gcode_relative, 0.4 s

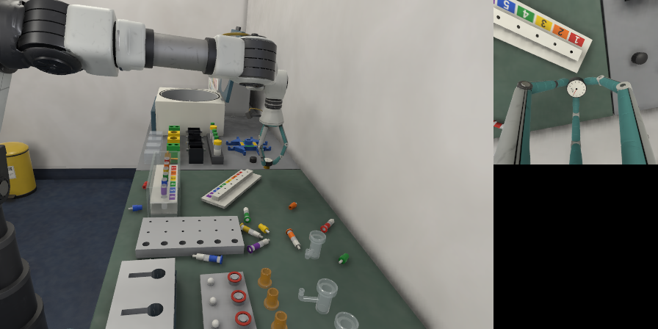R 404 -737 79, 0 0 -100, 74 -68 0, 35, tips 0 -22 198, 21 13 199, -21 13 199. Base. Camera -654 -456 541, 90 -17 -40, -16 -98 8

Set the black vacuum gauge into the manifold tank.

G91 G1 X10.0 Y60.7 Z12.9 A-0.3 B-0.1 C40.0 S20.3
